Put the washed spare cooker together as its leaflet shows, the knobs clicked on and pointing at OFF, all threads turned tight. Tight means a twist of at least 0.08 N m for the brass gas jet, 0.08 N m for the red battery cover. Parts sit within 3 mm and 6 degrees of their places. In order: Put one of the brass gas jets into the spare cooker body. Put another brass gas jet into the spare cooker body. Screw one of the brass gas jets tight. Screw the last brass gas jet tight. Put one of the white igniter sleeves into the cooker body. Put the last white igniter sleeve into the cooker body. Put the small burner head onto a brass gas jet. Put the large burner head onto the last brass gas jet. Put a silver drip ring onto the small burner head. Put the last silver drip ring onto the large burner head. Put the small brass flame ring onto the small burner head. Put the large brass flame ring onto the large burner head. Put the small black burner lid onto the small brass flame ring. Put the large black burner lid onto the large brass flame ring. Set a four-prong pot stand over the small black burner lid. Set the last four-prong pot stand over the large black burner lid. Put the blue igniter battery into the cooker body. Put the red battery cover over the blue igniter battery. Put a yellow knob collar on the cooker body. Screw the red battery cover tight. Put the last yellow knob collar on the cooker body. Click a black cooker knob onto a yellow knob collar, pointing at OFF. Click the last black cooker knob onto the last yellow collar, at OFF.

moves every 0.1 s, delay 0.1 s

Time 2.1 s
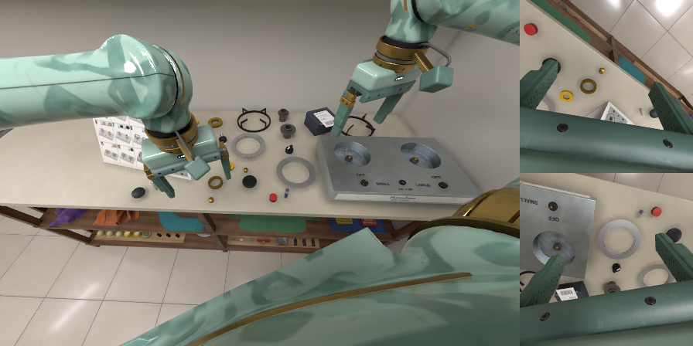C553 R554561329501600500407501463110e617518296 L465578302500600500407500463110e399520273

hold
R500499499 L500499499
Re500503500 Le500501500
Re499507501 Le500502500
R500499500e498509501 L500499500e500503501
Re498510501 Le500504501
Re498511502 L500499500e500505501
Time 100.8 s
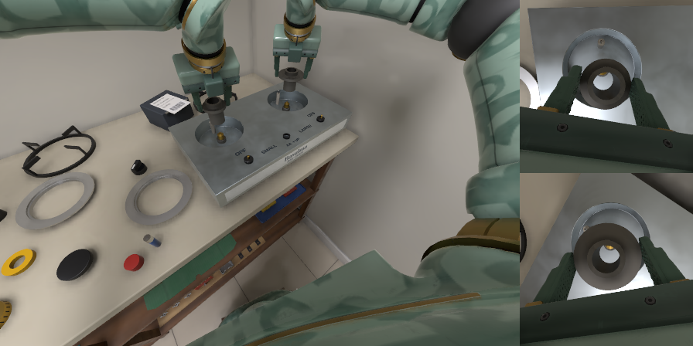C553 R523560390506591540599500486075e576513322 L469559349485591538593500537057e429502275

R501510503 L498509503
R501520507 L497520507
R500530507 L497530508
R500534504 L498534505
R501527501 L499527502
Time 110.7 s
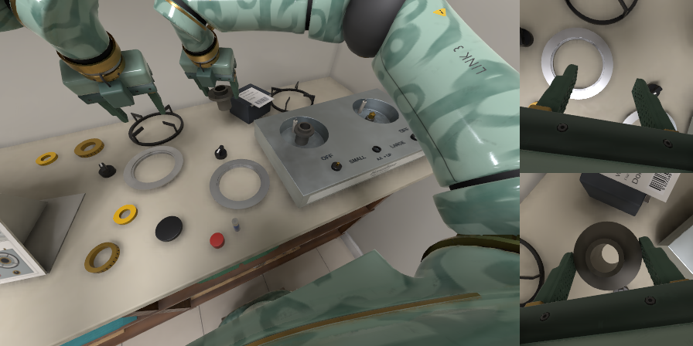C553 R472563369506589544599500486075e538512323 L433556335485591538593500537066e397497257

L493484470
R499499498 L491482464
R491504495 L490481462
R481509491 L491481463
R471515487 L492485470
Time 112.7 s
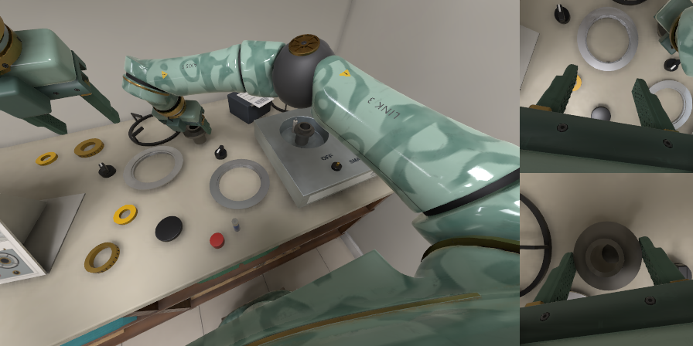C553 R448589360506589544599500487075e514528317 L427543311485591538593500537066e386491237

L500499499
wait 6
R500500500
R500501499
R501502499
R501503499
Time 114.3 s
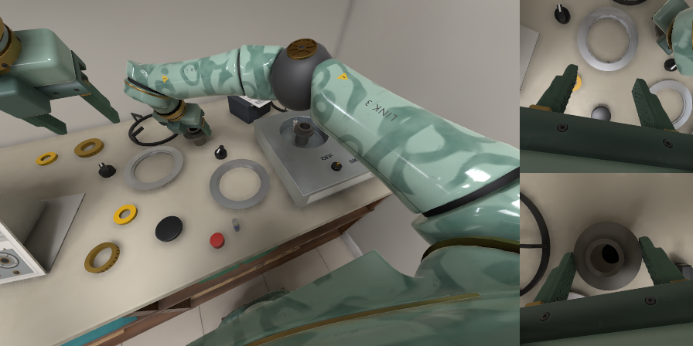C553 R448589360506589544599500487075e514529317 L427543311485591538593500537066e386491237

hold
R500499500500500500521
hold
hold
R501500499
R501499499
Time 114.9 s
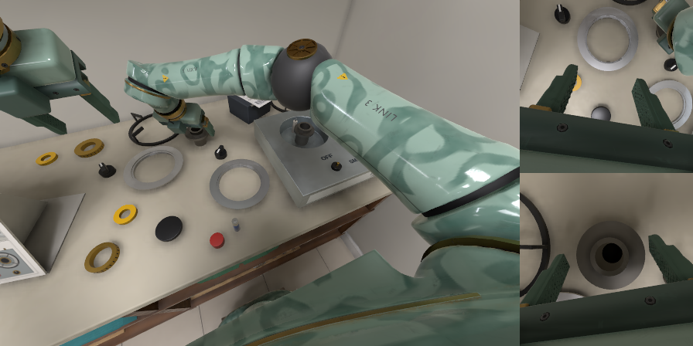C553 R448589360506589544599500487096e514529317 L427543311485591538593500537066e386491237

R501492499
R500482499
R500477499499498500500
R501478498499494501500
R502482496498489501500
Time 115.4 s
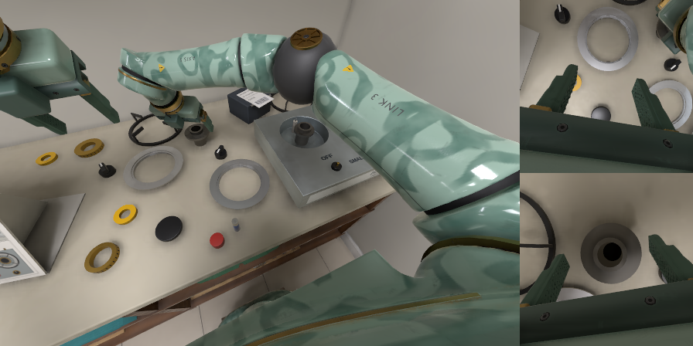C553 R448584360506590544599500488096e515525317 L427543311485591538593500537066e386491237

R502485495497485500500
R501487495498486500500
R502489495498489500500
R502493496499493500500
hold
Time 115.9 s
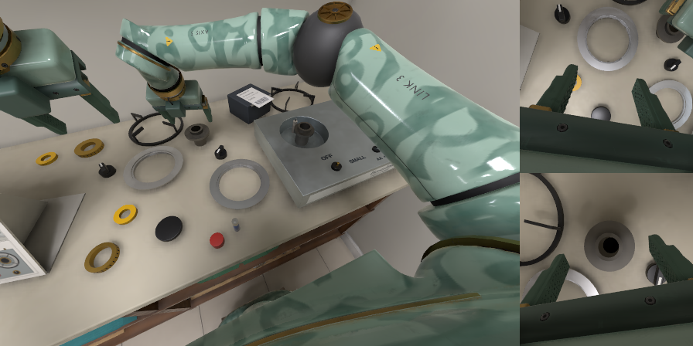C553 R449576358496591541600500510096e522520320 L427543311485591538593500537066e386491237

R500499500
hold
hold
R500508504
R499518508
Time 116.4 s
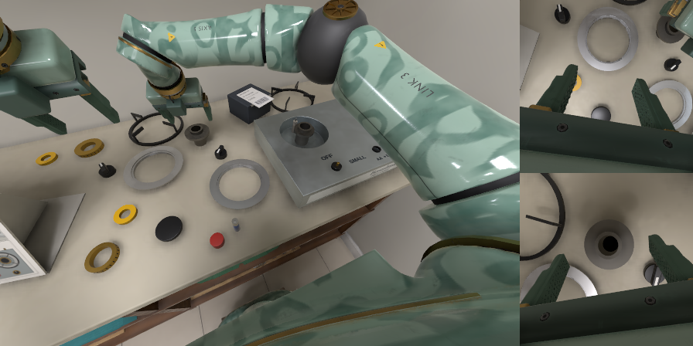C553 R449575357495591541599500512096e523520320 L427543311485591538593500537066e386491237

R499526507
R499526503500500500500
R500521500
R501514499
R501507499
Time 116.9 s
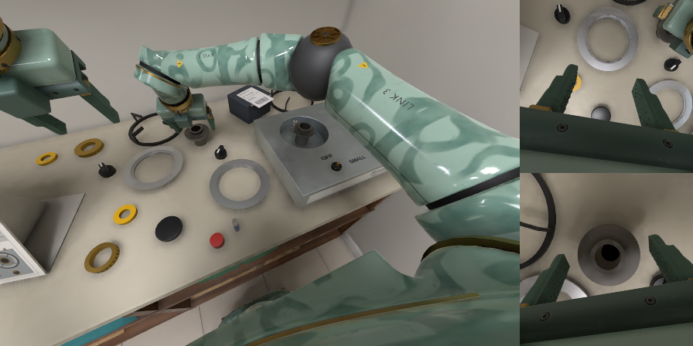C553 R449586360495591540599500512096e521527321 L427543311485591538593500537066e386491237

R500502500
hold
R500499499500500500466
hold
hold
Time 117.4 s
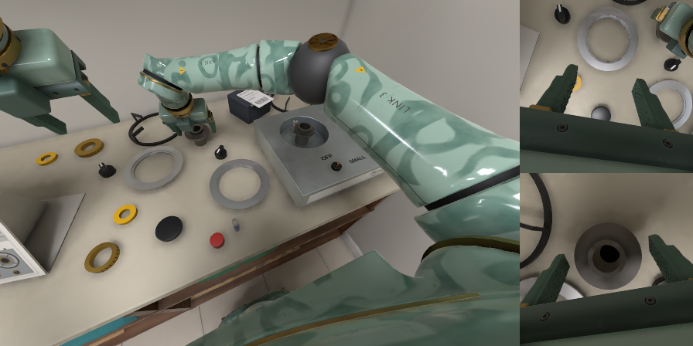C553 R449589360495591540599500512096e521528321 L427543311485591538593500537066e386491237

R500500500
hold
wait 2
R502489500
R507478502500501500500
R519471508500502500500
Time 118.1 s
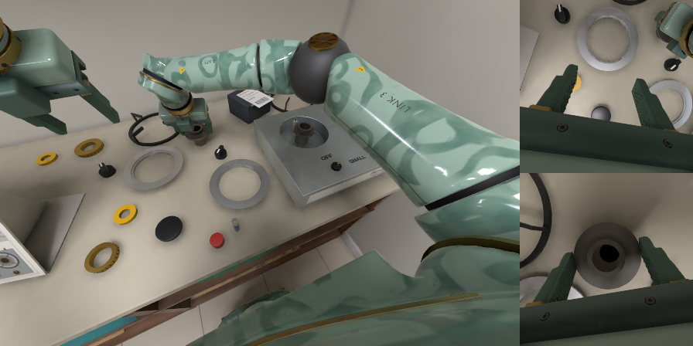C553 R449589360495591540599500512075e521528321 L427543311485591538593500537066e386491237

R532470513500503500500
R541471517500504500500
R545474518500505500500
R546476518500505500500
R546477519499505499500
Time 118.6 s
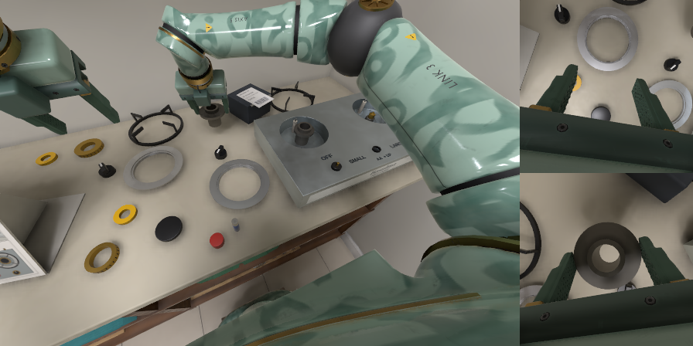C553 R465573367497591541600501506075e537518325 L427543311485591538593500537066e386491237

R547479519499506499500
R547480519500506500500
R547482519500506500500
R548482520500505500500
R548484520500505500500
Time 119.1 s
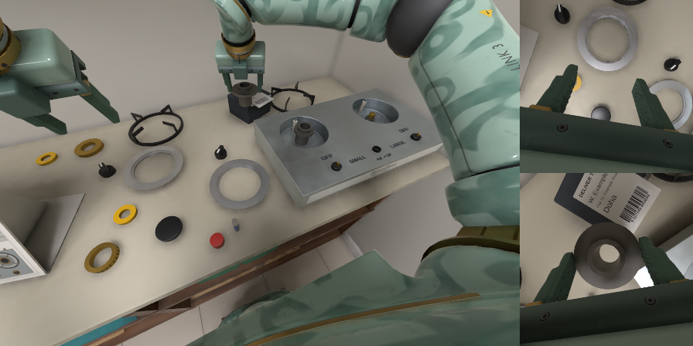C553 R488564376501591540600501497075e556512325 L427543311485591538593500537066e386491237

R548486519500505499500
R548490519500505499500
R546494519501504500500
R536502515501503500500
R524508510500502500500
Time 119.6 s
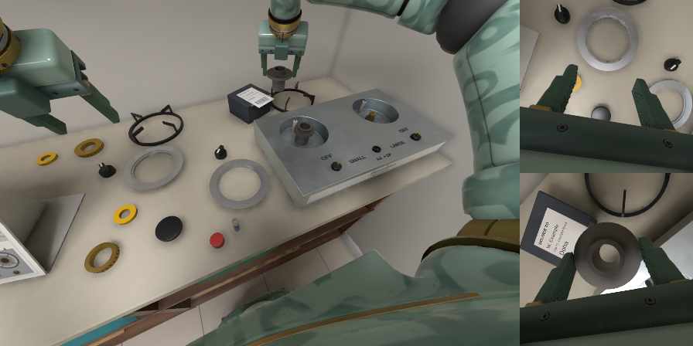C553 R516557388505592540599500488075e572511323 L427543311485591538593500537066e386491237

R511507504
R503502501500501500500
R500499499
hold
B500499499
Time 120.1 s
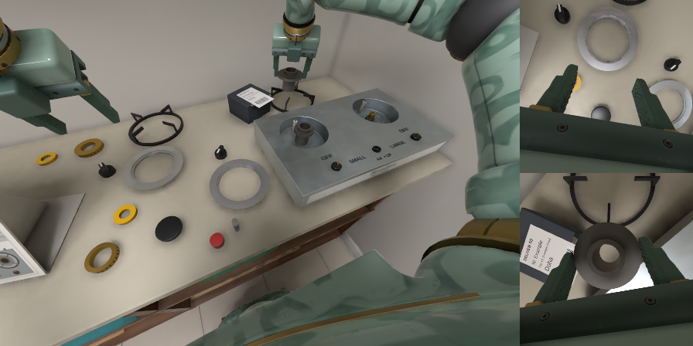C553 R522560390506592540599500486075e575513323 L427543311485591538593500537066e386491237

B497494490
B491485474
B485475457
B481468445
B480466441
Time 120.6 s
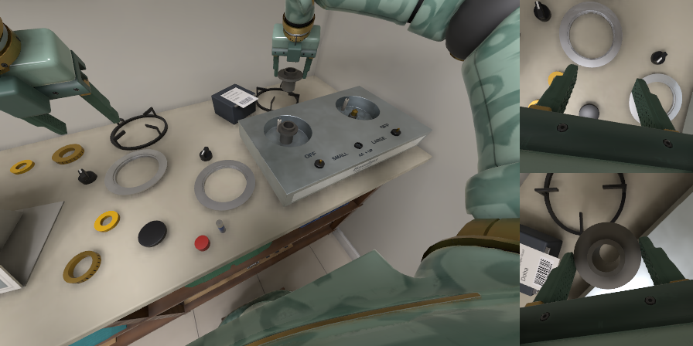C553 R523560390506592540599500485075e576513323 L427544311486591538593499537066e386491237

B481468445
B485474456
B490484472
R497498499
hold
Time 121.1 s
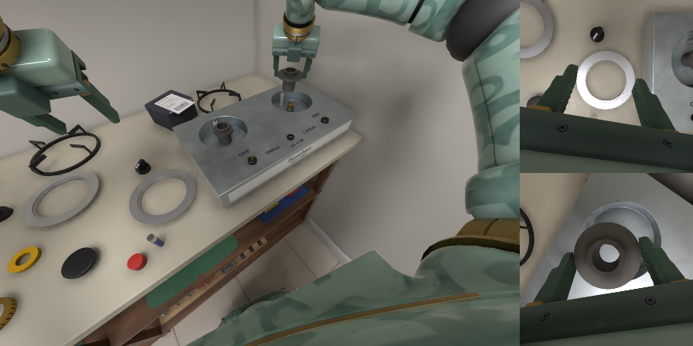C553 R522560390505592540599501486075e574513322 L426543311485591538593500537066e385491237

hold
hold
hold
hold
hold
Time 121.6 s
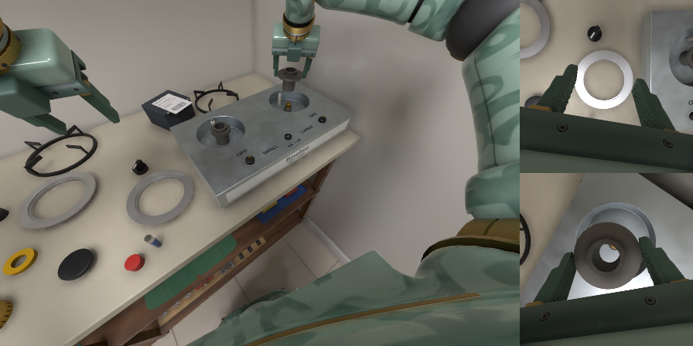C553 R522560390505592540599500486075e575513323 L427543311485591538593500537066e385491237

hold
hold
R503506498 L491508500498500499480
R505513498 L479519501496500498500
R506515498501501500500 L469529502493500497500
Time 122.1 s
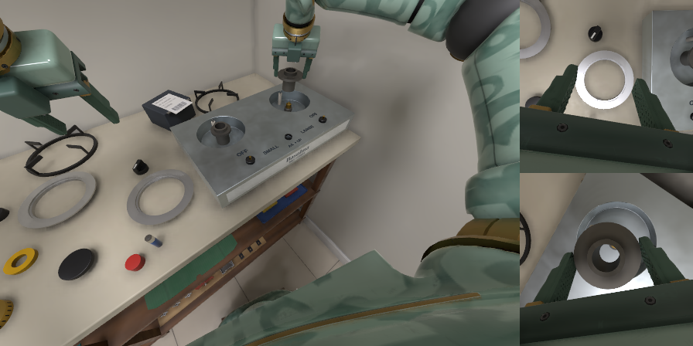C553 R523561390506592540599500486075e576513323 L425545311486592537593500537058e385492237

R505511498 L463533503491500497500
R503505498 L461535502489500496500
R501501499 L461536502489500495500
L461536502489500495500
L461536502488500496500
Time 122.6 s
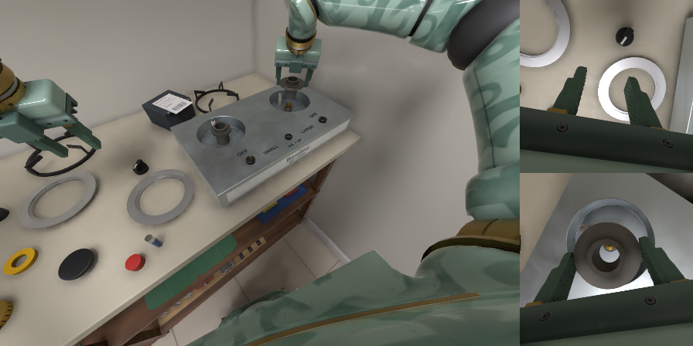C553 R525566390506591541599500485075e578516322 L406562313492598521593500537046e378503237

L461535503489500496500
L463533503491500496500
L469528502493500498500
L477520501496500499500
L488510501
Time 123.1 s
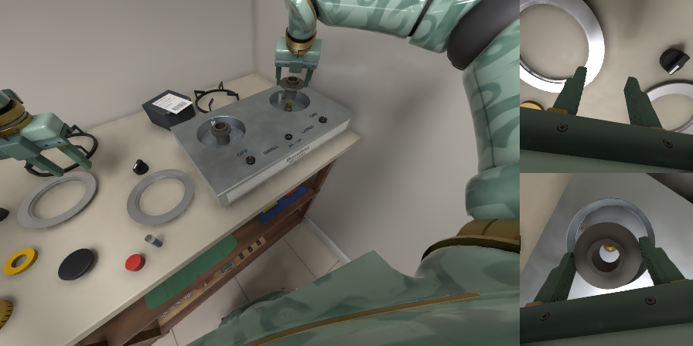C553 R525566390506591540599500485075e579516322 L386581314500600502593500536046e377513242

L496502500500500500500
hold
hold
hold
R501509504
R502518509
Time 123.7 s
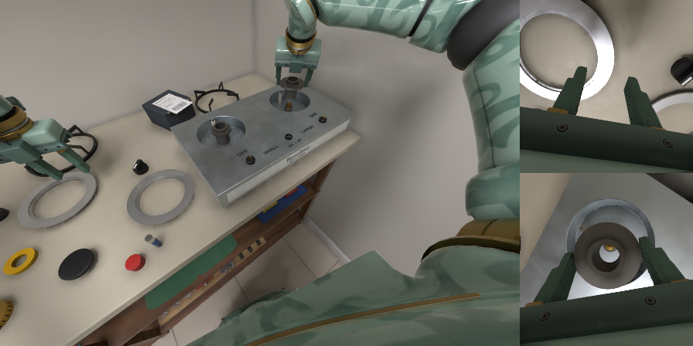C553 R525566390506591540599500485075e578516322 L383584314500600500593500536046e377515243

R502521507
R501518502 L501501499
R500513499 L502509496
R500508499 L502519494
R500507499 L502525494
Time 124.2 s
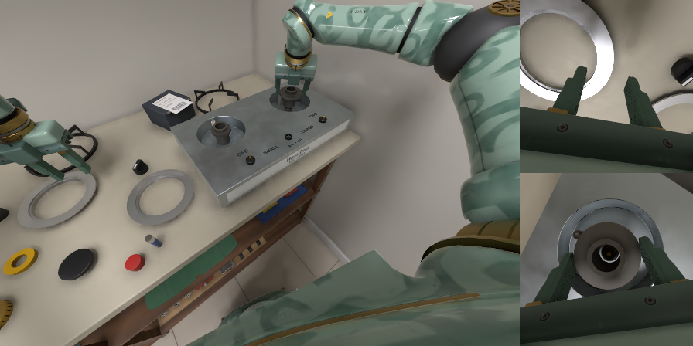C553 R525575392506591540599500485075e578521324 L383585314500600500593500536046e377515243

R500507499 L501527496
R501507499 L501521497
R501507499 L501515498
L501507499
hold
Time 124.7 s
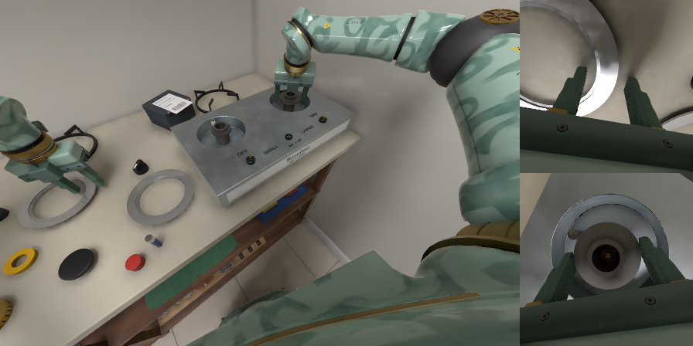C553 R525580392506591540599500485075e578523324 L384597312500600500593500536046e375521243

R500499500
L500499499500500500464
hold
hold
hold
